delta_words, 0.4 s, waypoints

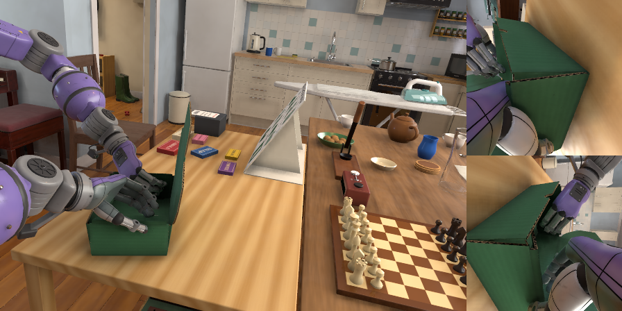R -136 375 567, 80 59 10, -8 -5 100, 26, tips 18 26 124, 17 71 125, 4 62 123, -12 65 122. L -156 418 776, 77 61 22, -20 -9 97, 3, tips 13 -37 123, 21 -56 124, 4 -55 124, -13 -55 121. Base. Camera 1230, 4 36 93, 99 -11 0

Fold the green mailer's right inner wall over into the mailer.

R left 1 down 4 away 3 tipnear 2 cw 1 close 18t501533487i503476493m500494498r500497500 L right 1 down 3 tipright 1 close 3t506468484i499511495m501509496r501503499 B500500500
